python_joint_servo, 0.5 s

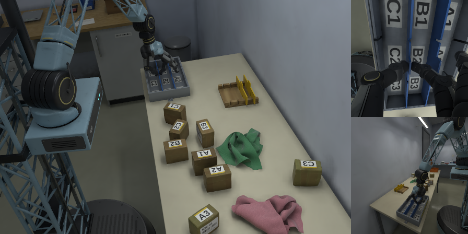R joints -72 46 -10 103 2 27 56, 388 601 72, 13 2 -99, 98 12 13, 1, tips 0 -13 175, 30 99 175, 0 11 178, -30 94 176. Torso joints 557. Camera 502 -1017 1019, -3 79 -61, 100 -4 -9
arm.servo_j([-1.248, 0.798, -0.176, 1.802, 0.035, 0.474, 0.976])
arm.gripper.move(0.001)
arm.move_thumb(0.000, -0.013, 0.175)
arm.move_index(0.030, 0.099, 0.175)
arm.move_middle(0.000, 0.011, 0.178)
arm.move_ring(-0.030, 0.094, 0.176)
torso.move(0.557)

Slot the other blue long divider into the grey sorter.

arm.servo_j([-1.230, 0.752, -0.168, 1.807, 0.018, 0.509, 0.934])
arm.gripper.move(0.014)
arm.move_thumb(0.000, -0.021, 0.175)
arm.move_index(0.030, 0.112, 0.167)
arm.move_middle(0.000, 0.017, 0.178)
arm.move_ring(-0.030, 0.111, 0.167)
